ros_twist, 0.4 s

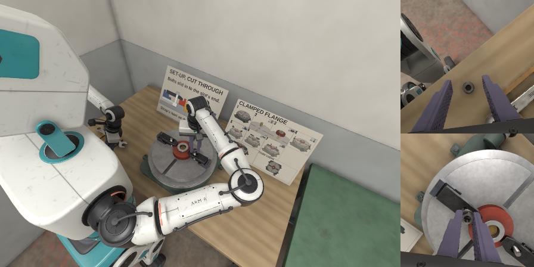R 437 -154 186, 0 0 -100, -59 81 0, 18. L 209 236 51, -36 18 -91, 44 90 1, 54. Base. Camera 59 -430 862, 53 36 -77, 61 -79 6

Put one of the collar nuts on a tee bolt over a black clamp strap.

right_twist: {linear: {x: 0.001, y: -0.002, z: -0.027}, angular: {x: 0.00, y: 0.00, z: 0.03}}
right_gripper: {position: 0.000}
left_twist: {linear: {x: 0.000, y: 0.000, z: 0.000}, angular: {x: 0.00, y: 0.00, z: 0.00}}
left_gripper: {position: 0.054}
cmd_vel: {linear: {x: 0.000, y: 0.000}, angular: {z: 0.000}}
